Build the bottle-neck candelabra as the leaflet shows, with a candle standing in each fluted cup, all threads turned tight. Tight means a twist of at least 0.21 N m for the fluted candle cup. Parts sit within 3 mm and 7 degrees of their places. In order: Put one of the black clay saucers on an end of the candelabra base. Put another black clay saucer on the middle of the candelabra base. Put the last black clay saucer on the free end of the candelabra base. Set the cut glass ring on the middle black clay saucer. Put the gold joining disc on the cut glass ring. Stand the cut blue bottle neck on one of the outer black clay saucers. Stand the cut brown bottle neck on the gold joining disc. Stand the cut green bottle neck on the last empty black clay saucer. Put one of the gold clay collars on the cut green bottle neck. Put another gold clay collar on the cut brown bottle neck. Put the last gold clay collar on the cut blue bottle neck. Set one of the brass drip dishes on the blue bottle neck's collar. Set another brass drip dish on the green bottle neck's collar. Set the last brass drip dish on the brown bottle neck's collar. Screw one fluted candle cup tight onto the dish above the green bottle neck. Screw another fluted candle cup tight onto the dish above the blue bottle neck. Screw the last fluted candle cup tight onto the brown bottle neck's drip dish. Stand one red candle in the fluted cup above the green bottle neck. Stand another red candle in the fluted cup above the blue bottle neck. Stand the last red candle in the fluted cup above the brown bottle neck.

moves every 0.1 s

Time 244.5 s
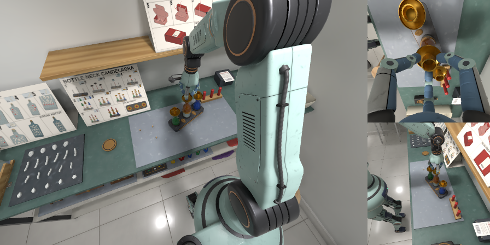C557 R500631380493600500507500600035t500475647i522513646m478513646e528522308 E480557

R500500500504441500500
R500500500504442499500
R500500500504441499500
R500500500504441500500
R500500500504441500500
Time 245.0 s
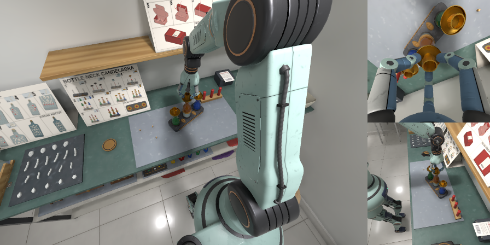C557 R501631380493600500413494550035t500475647i522513646m478513646e528522308 E480557

R500500500504442499500
R500500500504441499500
R500500500504441500500
R500500500504441500500
R500500500504441499500
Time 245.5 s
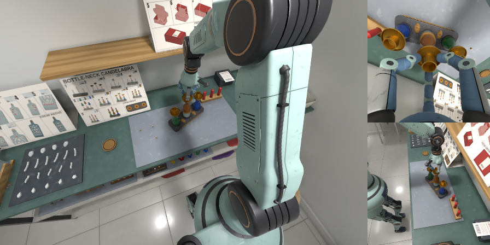C557 R500631380494600500418495444035t500475647i522513646m478513646e528522308 E480557

R500500500504441499500
R500500500504441500500
R500500500504441500500
R500500500503452500500t500505500i496498500m504498500
R500500500502475500500
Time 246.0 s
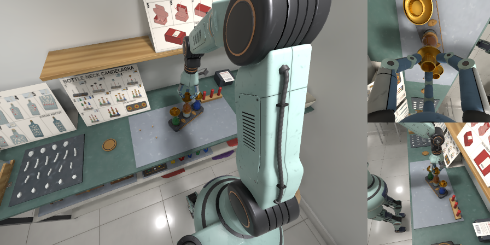C557 R500631380493600500501500400031t500477647i521512646m480512646e528522308 E480557

R500500500501493500500t500505500m504498500
Rt500505500i496498500m499500500
Rt500501500i496498500
Rt500500499i496498500
Rt500506497i495497497m507496497
R500500500499511500500t500510496i492495495m511494495
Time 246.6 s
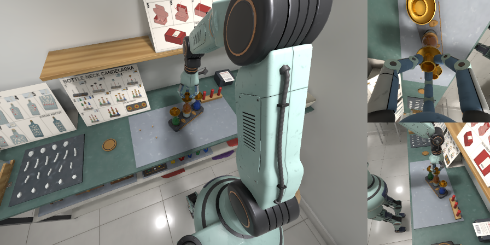C557 R501631380494600501501501400025t500479647i517510646m481511646e528522308 E480557

R499500500497534500500t500509497i494496496m509495497
R500500499496552500500t500509497i492496497m509494497
R500499499496558500500t500510496i490495495m509492496
R500500499496559500500t500511495i488494494m511491494
R500500499496560500500t500512495i486493493m512490493
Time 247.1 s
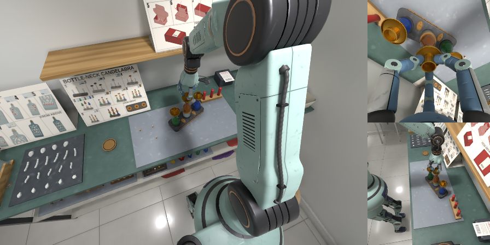C557 R500631380494600500417495444024t500481646i517509646m482512646e528522308 E480557

R500500500496560500500t500513494i485492492m514489492
R499500500496559501500t500513494i484491491
R499500500496559501500m514488492
R500500500496559500500
R500499500496559500500
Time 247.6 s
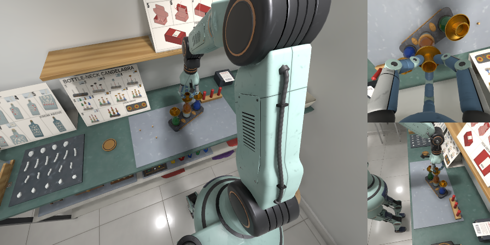C557 R500631380494600500414495550023t500481646i517509646m483511646e528522308 E480557

R500499500496560501500
R500500500496559501500
R500500500496559501500
R500500500496559501500
R500500501496559501500
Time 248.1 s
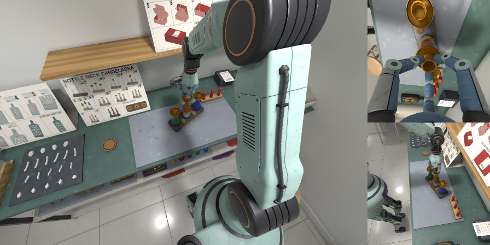C557 R500631380494600501507500600023t500481646i517509646m483511646e528522308 E480557

R500499501496559501500i483492491m512487493
R501499500496559501500
R501500500496559500500
R501500500496559500500
R501499500496559501500
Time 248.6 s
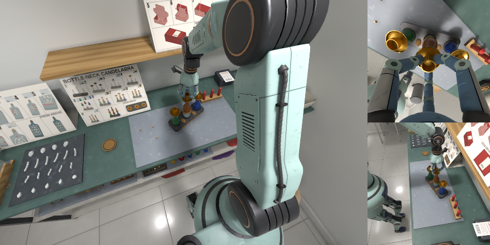C557 R500631380494600500593505537023t500480647i517509646m482510646e528523308 E480557

R501499500496559501500
R500500500496559500500
R500500499496559500500
R500499499497560501500
R500499499497559501500
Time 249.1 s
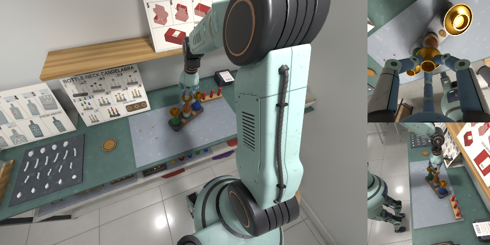C557 R500631380493600501573505432023t500480647i516509646m482509646e528523308 E480557

R500500499497548500500t500508497i491496496m508494496
R500500500498524500500t500501500i499499500m501499500
R500499500500496500500t500498500i502501500m499501500
R499500499502467500500t500496500i503502500m497502500
R499500499503448500500i503502499m497502499
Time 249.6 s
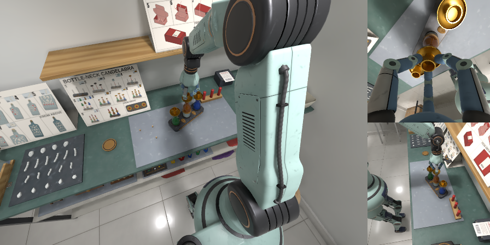C557 R500631380494600500573505432030t500477647i519511646m479511646e528523308 E480557

R500500500504441500500i502501500
R500500500504440500500m500500499
R500500500504441500500t500499500i501501501m500500501
R500500500504441500500i501501501
R500500500504442500500m500501501
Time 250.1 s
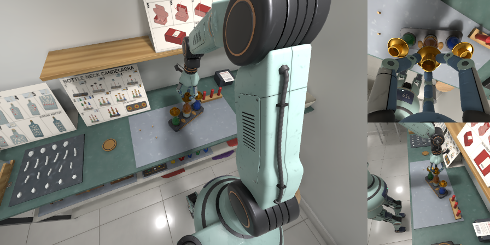C557 R500631380494600500593506537033t500475647i521512646m478512647e528523308 E480557

R500500500504441500500i501501500
R500500500504441500500
R500500500504441499500
R500500500504441499500
R500500500504441500500
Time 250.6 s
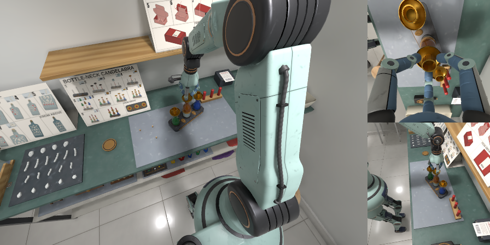C557 R500631380494600500506500600034t500475647i522513646m478512647e528522308 E480557

R500500501504441500500
R500500500504441500500
R500500500504441499500
R500500500504442499500
R500500500504441500500
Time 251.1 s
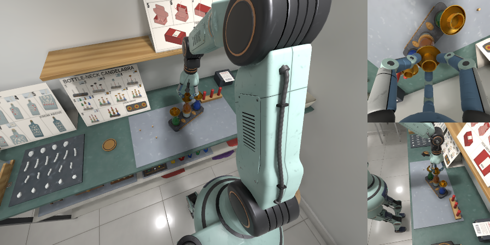C557 R500631380494600501413494550034t500475647i522513646m478513647e528522308 E480557

R500500500504440500500
R500500500504441499500
R500500500504441499500
R500500500504442499500
R500500500504442500500
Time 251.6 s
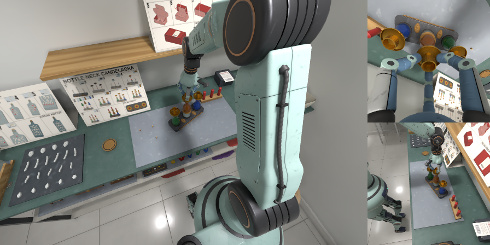C557 R500631380494600501418495443034t500475647i522513646m478512647e528522308 E480557

R500500500504441500500
R500500500504441499500
R500500500504441499500
R500500500503452500500t500507499i496498500m504497500
R500500500502475500500
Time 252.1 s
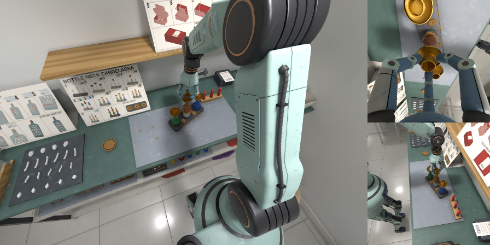C557 R500631380494600500502500400030t500478647i520512646m480511647e528523308 E480557

Ri496497500m505497500
Rt500499500i496497500m505498500
Rt500501500i500499500m502500500
Rt500507497i494497497m507496496
Rt500513495i488494494m512493493
R500500500499511500500t500512495i489494494
R500500500497534500500t500510496
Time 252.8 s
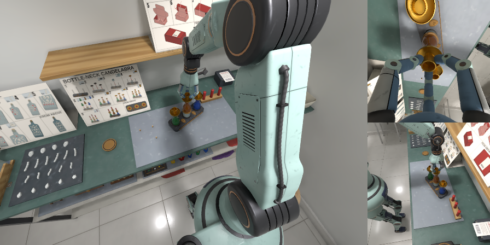C557 R500631380494600501497500400024t500480647i517510646m483510646e528523308 E480557

R501500500496552501500i489494495
R501500500496559501500t500511495i488494494m512492494
R500500499496559500500t500512495i486493494m513490493
R500500499496559500500t500513494i485492492m515489491
R500500500496559500500
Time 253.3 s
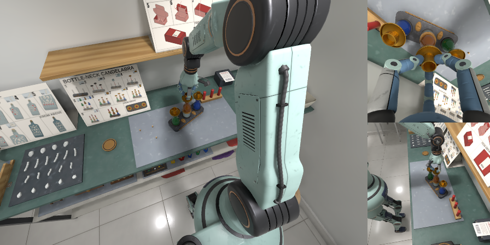C557 R500631380494600501412495453023t500481646i517510646m483510646e528523308 E480557

R500499500496559500500i485492492
R500499500496559501500
R500500500496559501500
R500500500496560501500
R500499500496559501500
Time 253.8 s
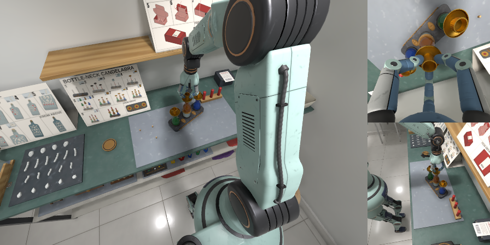C557 R500631380494600501420495559023t500481646i518510646m484510646e528523308 E480557

R500499500496559501500i483492491m514488492
R500500500496559501500
R500500500496559501500
R500500500496559501500
R500500500496560501500
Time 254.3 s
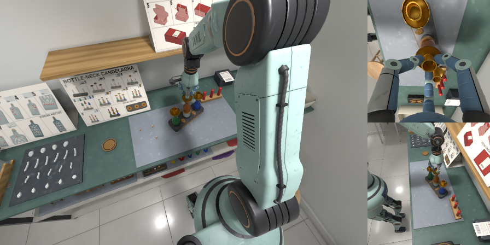C557 R500631380494600501519501598023t500481646i518510646m484510646e528523308 E480557

R500500500496559501500
R500500500496559500500m513488493
R500500500496559500500
R500500500496559501500
R501499500496559501500
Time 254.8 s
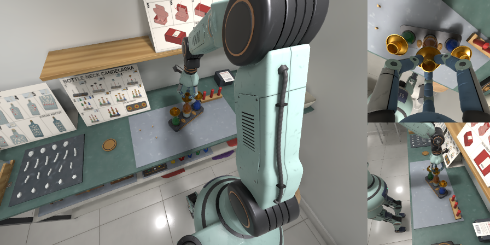C557 R500631380494600500596506526023t500480646i517510646m483509646e528523308 E480557

R501499500496559501500
R500500500497559500500
R500500500497559500500
R500500500496559501500i485492492m514490492
R500500500497548501500t500508497i492496496m508494496
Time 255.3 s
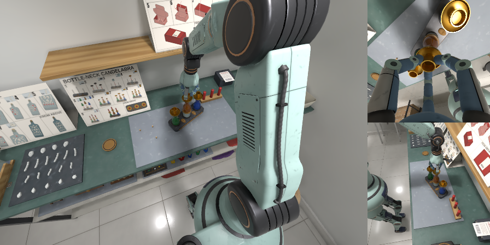C557 R500631380494600500566505425023t500480647i516510645m482509646e528523309 E480557

R500499500498525500500t500501500i499499500m501499500
R500499500500496500500t500498500i502501500m499501500
R500500500502467500500t500496500i503502500m497502500
R500500500504448500500m497502499
R500500500504441500500i502501500
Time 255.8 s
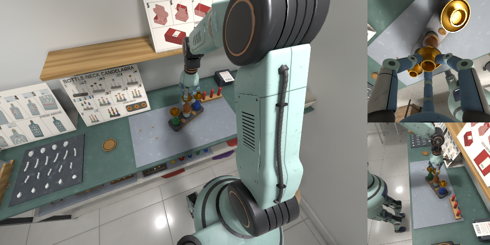C557 R500631380493600500581506441030t500476647i519512646m479511646e528523308 E480557

R500500500504440499500t500498500m499501500
R500500500504441499500i502500501
R500500500504441500500i502500501m500501501
R500500500504440500500m500501500
R500500500504441500500i501501500
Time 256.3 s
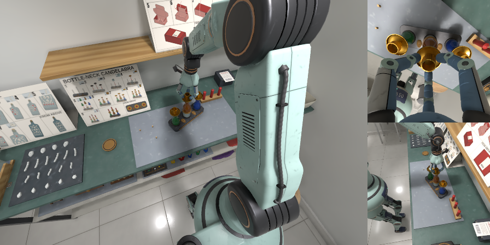C557 R500631380494600501588505547034t500474647i522512647m478512647e528523308 E480557

R500500500504441500500
R500500500504441500500
R500500500504441499500
R500500500504441499500
R500500500503441500500
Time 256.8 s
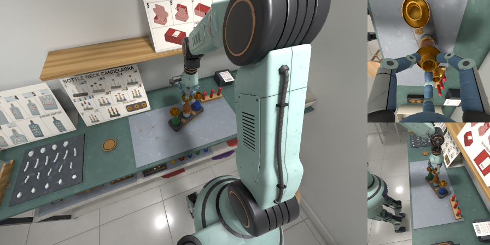C557 R500631380494600501495499600035t500474647i522513647m478512646e528522308 E480557

R500500500503441500500
R500500500504441500500
R500500500504441500500
R500500500504441499500
R500500500505441499500
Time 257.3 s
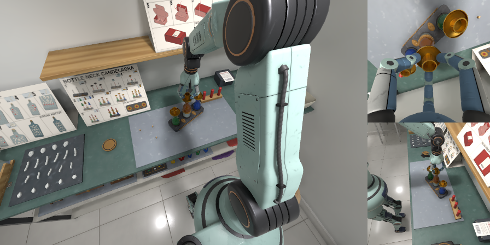C557 R500631380494600500408494540035t500474647i522513647m478512646e528523309 E480557

R500500500504440500500
R500500500504440500500
R500500500504442500500
R500500500504442499500
R500500500504440499500
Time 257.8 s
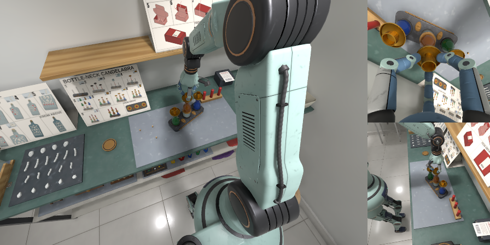C557 R500631380494600500425495434035t500474647i522513647m478512646e528523308 E480557

R500500500504441500500
R500500500504442500500
R500500500504452500500t500506499i496497500m504498500
R500500500502475500500
R500500500t500506500i496498500
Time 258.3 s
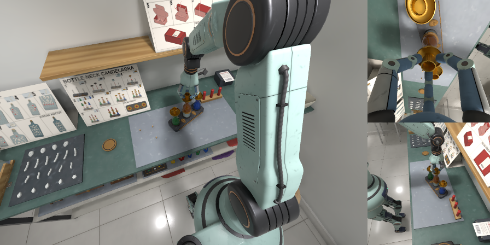C557 R500631380493600500504501400029t500478647i520511647m480511646e528523308 E480557

Rt500499500i496498500m504498500
Rt500499500i498499500m499500500
Rt500505497i494496497m506497497
Rt500511496i488493494m512493494
R500500500499511500500t500515494i484491491m517491491
R500500500498534500500t500513495
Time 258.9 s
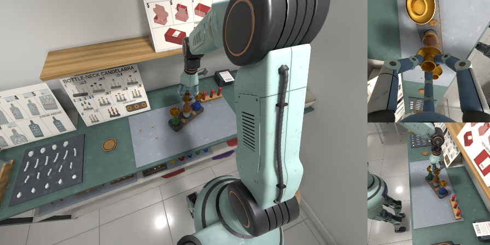C557 R500631380494600500498500400024t500480646i517509646m483510646e528523308 E480557

R500500500497552500500
R500500500496559500500i484492491m514490492
R500500500496560501500m514489492
R500500500496559501500
R500500500496559501500
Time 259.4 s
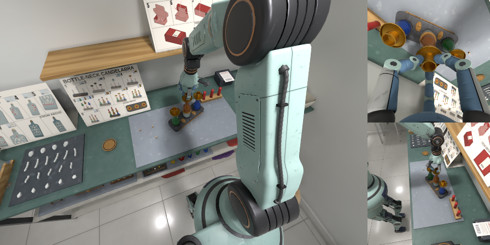C557 R500631380494600501412495454023t500481646i517509646m483511646e528523308 E480557

R500500500495559500500
R500500500495559500500
R500500500496559501500
R500500500496559501500i483493491
R500500500496559501500
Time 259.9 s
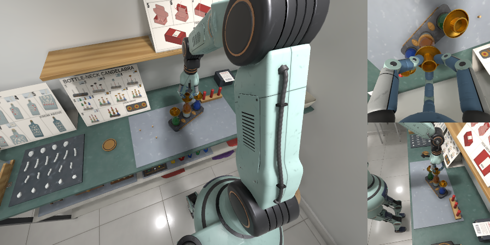C557 R500631380494600500420495559023t500481646i517510646m483511646e528523309 E480557

R500500500496560501500
R500500500496559501500
R500500500496559501500
R500500500496560500500
R500500500496559500500
